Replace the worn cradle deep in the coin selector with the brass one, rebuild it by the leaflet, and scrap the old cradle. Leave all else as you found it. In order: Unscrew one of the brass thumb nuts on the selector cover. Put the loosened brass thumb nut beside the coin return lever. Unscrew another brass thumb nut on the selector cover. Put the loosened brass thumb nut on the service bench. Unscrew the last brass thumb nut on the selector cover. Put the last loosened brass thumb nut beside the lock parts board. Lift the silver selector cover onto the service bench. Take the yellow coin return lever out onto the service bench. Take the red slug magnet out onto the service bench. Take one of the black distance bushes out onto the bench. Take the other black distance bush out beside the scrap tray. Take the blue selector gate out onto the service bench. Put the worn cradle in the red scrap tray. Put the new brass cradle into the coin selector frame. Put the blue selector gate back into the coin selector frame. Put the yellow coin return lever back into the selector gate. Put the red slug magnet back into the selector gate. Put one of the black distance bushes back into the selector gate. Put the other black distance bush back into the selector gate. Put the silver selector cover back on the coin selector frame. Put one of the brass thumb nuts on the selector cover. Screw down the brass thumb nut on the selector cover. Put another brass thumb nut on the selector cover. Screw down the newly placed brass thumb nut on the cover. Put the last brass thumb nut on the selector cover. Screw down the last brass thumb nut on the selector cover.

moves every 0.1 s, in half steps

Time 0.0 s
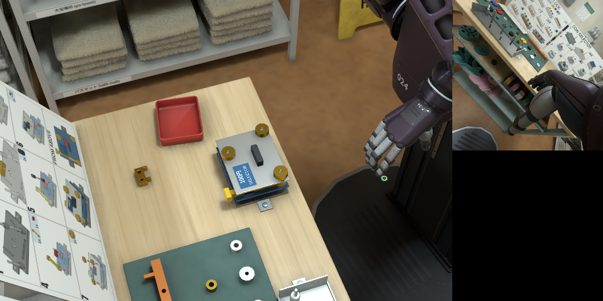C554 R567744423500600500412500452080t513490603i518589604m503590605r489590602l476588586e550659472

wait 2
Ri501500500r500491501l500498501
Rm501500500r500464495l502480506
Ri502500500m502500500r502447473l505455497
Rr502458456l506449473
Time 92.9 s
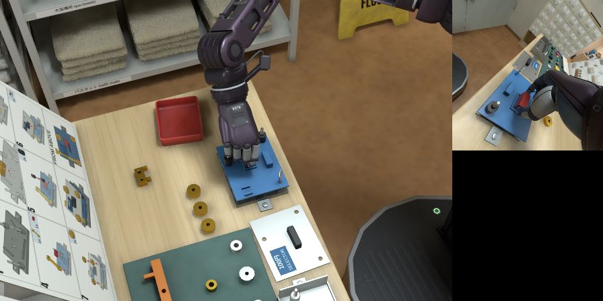C554 R501758437501600500530500405016t513519605i513560605m505537561r491534555l482533549e530709511

R503442500t501515496i502485496l501501498
R503440503500504500500t501515496i502484496m500500497r500500498l501501498
R502446513500510500500r500500498l501500498
R500464538500530500500m500500497r500500498l500500498e525476547
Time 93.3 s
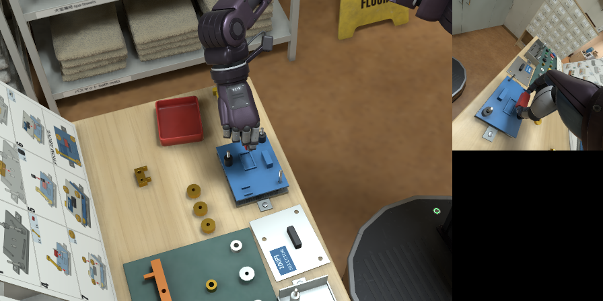C554 R501747438500600499525499403015t513520604i513559605m505537558r492533552l483533547e531704513

R500484562501550501500r500500498l500500498
R500496578500562500500
R500498581500564500500m500500498r500500498l500500498
R500498578500564500500
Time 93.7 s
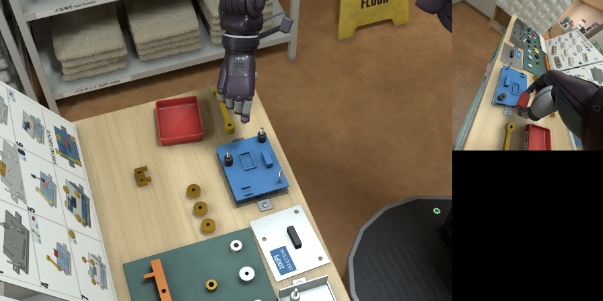C554 R501746454500600500484500401015t513520604i513559605m505537556r492533549l482534544e540702528

R501498576500566500500
R501498579500566500500m500500498r500501499l500501499
R500502581500566500500
R499522575500560500500
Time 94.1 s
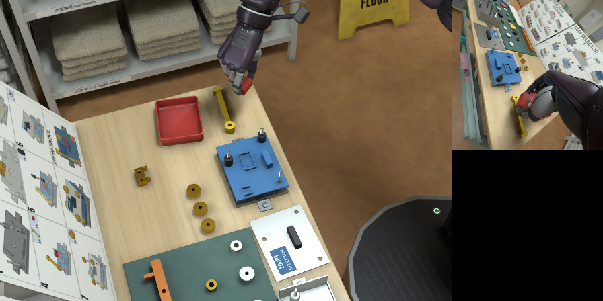C554 R501747470500600499442499418015t513520604i513559605m505537553r492534548l482534543e552705541

R499546564501554499500
R501570541501536499500t502515496m500501499r499501499l500501499
R501580520500520500500
R500574506
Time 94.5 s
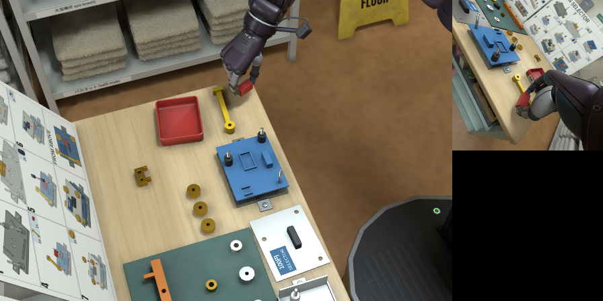C554 R501761478500600499425500433016t513520604i513559605m505538553r491535547l482535542e558711547

R501556501
R501536499
R501522499
hold
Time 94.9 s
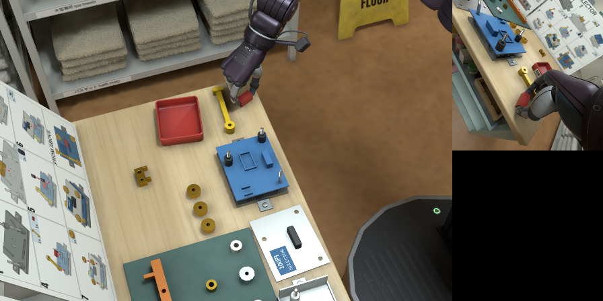C554 R501768478500600499425500433016t513520604i513559605m505538552r491535547l482535542e557713546

Re501494499
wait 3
R501500499t501508498i501492498
Rt500501500i500499500
Rt500498500i500502500
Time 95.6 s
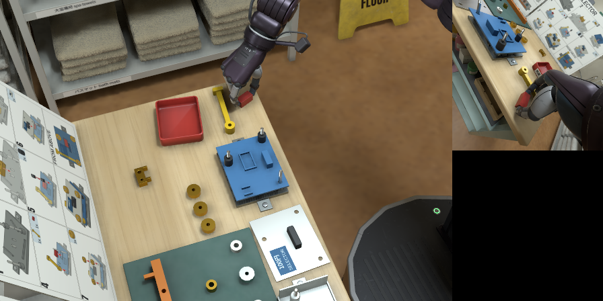C554 R500768478500600499425499433017t513519604i513560605m505538552r491535547l482535542e557712546

Rt500496500i500504500
Rt500493500i500507500m500499502r500500501l500500501
Rm500499506r500498503l501497503
Ri500503500m500499507r500499505l500499503
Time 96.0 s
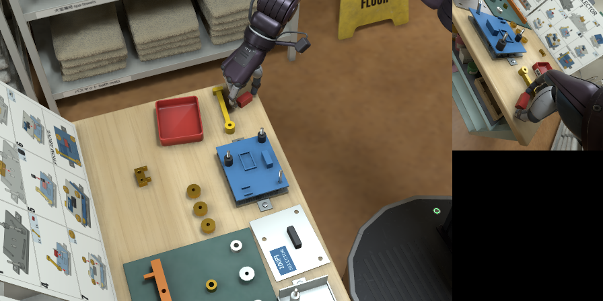C554 R500768478500600499426499433026t513513605i513566605m505537555r491534548l482535544e557712546

Rm500499506l500499505
R501486499m500500504r500500502l500499504
R501466499r500500502l500500502
R501446499t499500500l501500501
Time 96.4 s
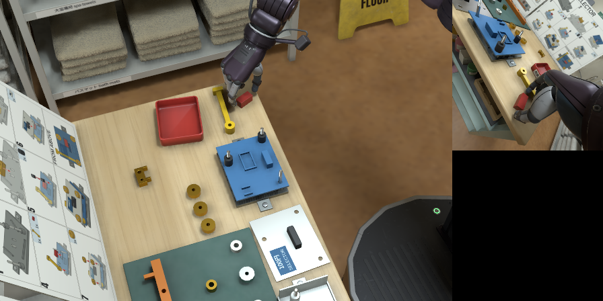C554 R500765478500600499425499433027t513511605i513567605m505536561r491534552l482533548e557711547

R503436497m500500501r500500502l501500501
R504434487500496500500r500500502
R507434474501490499500l500500501
R514446448501482499500r500500501l500500501
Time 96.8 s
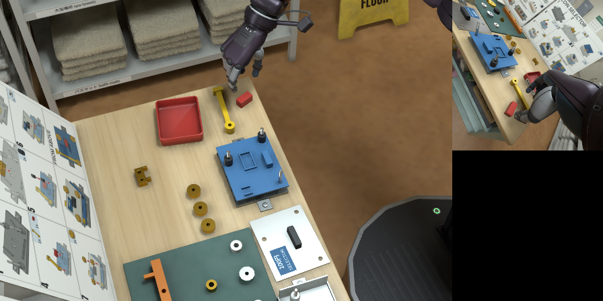C554 R501752476500600499427499431027t512511605i513567605m505536562r491534555l482533549e557709546

R522464422501472501500e463466466
R528484404500464500500
R529494397500462500500
R528506407500466500500
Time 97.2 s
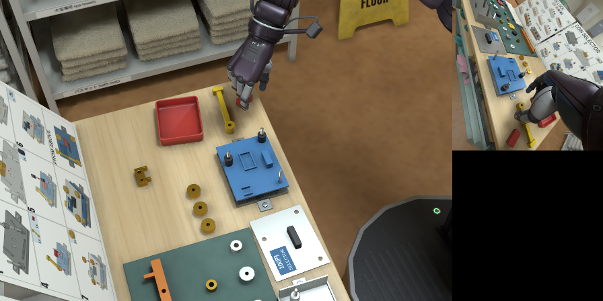C554 R506748459500600500444500417027t512511605i513567605m505536562r491534555l482533550e548702538

R521518430500474500500
R514524458499484499500
R506522481
R503512494
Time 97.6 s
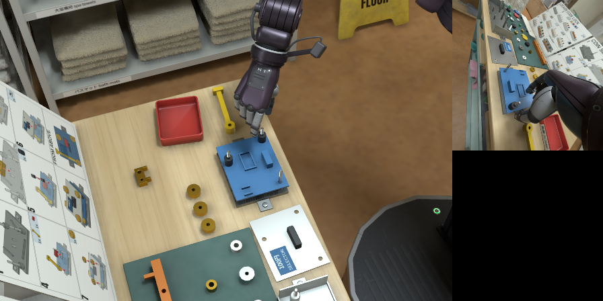C554 R508751449500600500455500410027t512511605i513567605m505536562r491534555l482533550e542702531

hold
hold
hold
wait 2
R501520499t500505500i499495500
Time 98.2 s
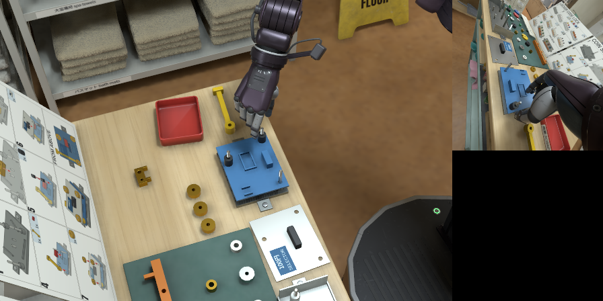C554 R508752449500600500455500411027t512511605i513567605m505536562r491534555l482533550e542702531

R503538500
R503546500t500505500i500495500e497512500
R501540499t500504500i500496500e497510500
R501530499i501496499e499506501
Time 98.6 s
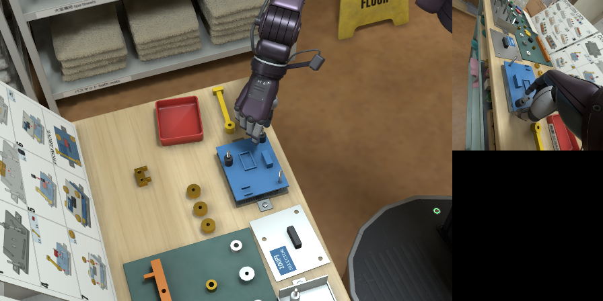C554 R508760449500600500455500411019t512517605i513561605m505536562r491534555l482533550e542704531

R501518499t501508498i501491498m500500498r500500499l500500498
Rt500502500i500498500m500501500r500500501l501500500
Rt500506499i500494500m500500499r500500499l500500499
Rt499498501i499503501m500500501r500500501l500500501
Rm500500501
